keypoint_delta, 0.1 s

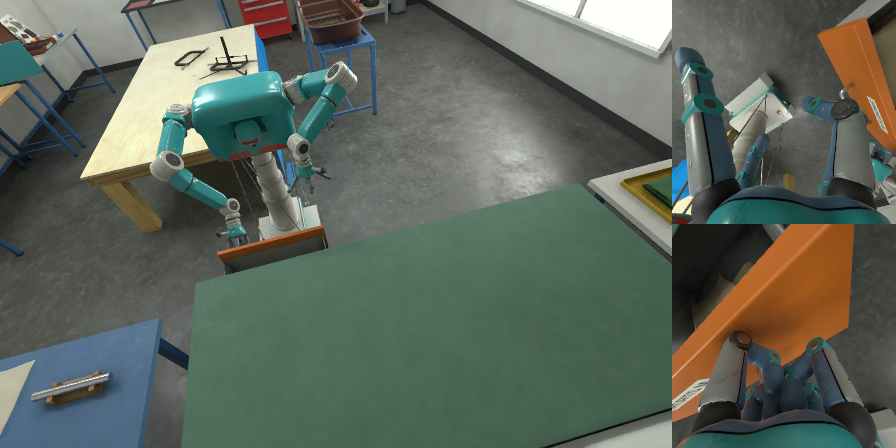R -553 1064 782, 18 66 -73, -24 75 62, 0, tips 0 -9 74, 10 0 60, 0 3 66, -10 0 60. L -227 889 988, 0 100 0, 34 0 -94, 53, tips 0 34 123, 93 0 112, 0 -33 123, -92 0 112. Base. Camera 1190, -9 76 65, 99 12 0

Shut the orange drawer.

R500500498500500501500500501t500512540i502500462m500503451r495500461 L500500500t500500500i503500496m500500499r496500496 B509500500
